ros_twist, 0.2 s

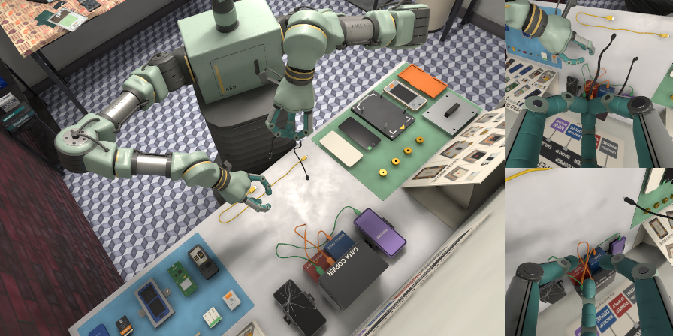R 474 -64 963, 25 59 -77, 30 71 64, 32, tips 0 -24 146, 21 12 146, -21 12 147. L 435 32 1190, 23 -28 -93, -83 43 -34, 0, tips 0 6 133, 7 -5 134, -7 -5 134. Base. Camera 871 -105 1873, -49 4 -87, 30 95 -12

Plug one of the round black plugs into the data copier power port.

right_twist: {linear: {x: -0.077, y: 0.198, z: -0.001}, angular: {x: -0.02, y: 0.00, z: 0.00}}
right_gripper: {position: 0.032}
right_thumb: {thumb_x: 0.000, thumb_y: 0.000, thumb_z: 0.000}
right_index: {index_x: 0.000, index_y: 0.000, index_z: 0.000}
right_middle: {middle_x: 0.000, middle_y: 0.000, middle_z: 0.000}
left_twist: {linear: {x: 0.027, y: 0.139, z: 0.029}, angular: {x: 0.01, y: -0.26, z: -0.51}}
left_gripper: {position: 0.000}
left_thumb: {thumb_x: 0.000, thumb_y: 0.000, thumb_z: 0.000}
left_index: {index_x: 0.000, index_y: 0.000, index_z: 0.000}
left_middle: {middle_x: 0.000, middle_y: 0.000, middle_z: 0.000}
cmd_vel: {linear: {x: 0.000, y: 0.000}, angular: {z: 0.00}}
